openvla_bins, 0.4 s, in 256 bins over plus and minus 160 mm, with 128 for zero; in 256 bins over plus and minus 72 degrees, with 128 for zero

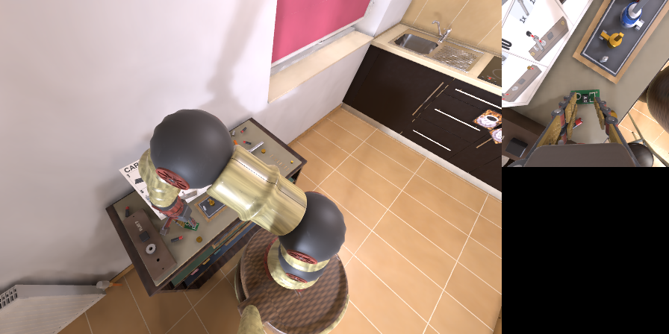R -280 249 839, 0 54 84, 97 20 -13, 37. Base. Camera 901, 0 -54 -84

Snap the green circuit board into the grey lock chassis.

128 132 135 128 127 128 71 128 128 128
